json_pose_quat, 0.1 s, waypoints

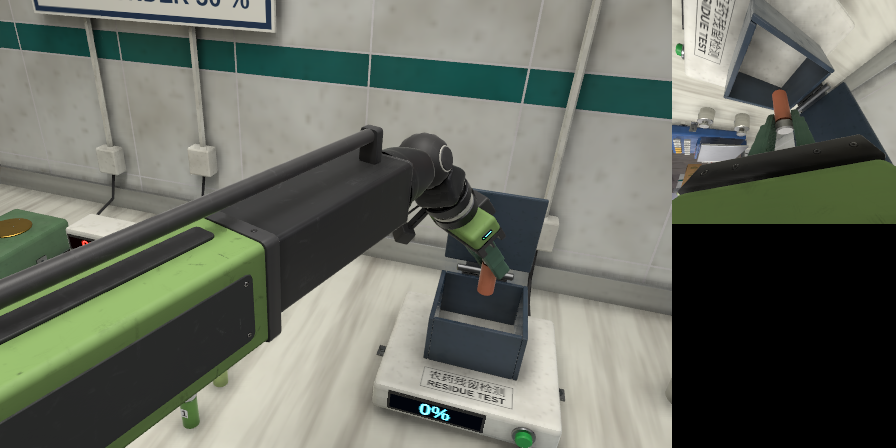R 378 -810 216, 0 -63 -77, 100 0 0, 27. Camera -127 -260 651, 78 -41 -47, -45 -89 3
{"arm": {"position": [0.378, -0.810, 0.216], "rotation": [0.238, 0.667, 0.665, -0.237], "gripper": 0.027}}

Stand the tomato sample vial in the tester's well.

{"arm": {"position": [0.377, -0.810, 0.187], "rotation": [0.238, 0.668, 0.665, -0.234], "gripper": 0.017}}
